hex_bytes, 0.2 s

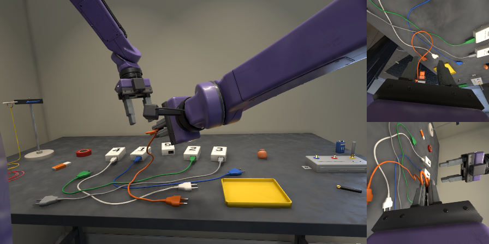R -65 109 487, -58 37 72, -20 -93 31, 10. L -131 93 586, 21 94 -28, 81 -1 59, 48. Camera 287, -1 18 98, 100 4 0

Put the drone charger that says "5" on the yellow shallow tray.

800800800800800800FFF9829448637F99669046ED
